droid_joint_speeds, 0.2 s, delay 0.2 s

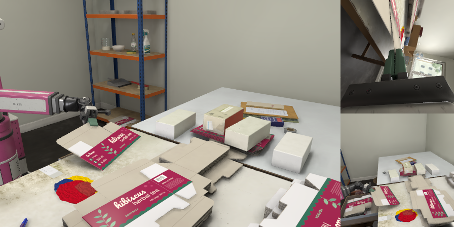R joints -36 87 14 7 -73 -62 -20, 551 253 78, 86 -42 -29, 36 11 93, 0. Camera 1578 -505 581, -56 76 -34, 80 60 1

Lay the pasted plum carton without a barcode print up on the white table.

[0.05, 0.33, 0.050, 0.051, 0.55, -0.50, -0.95, 0.97]
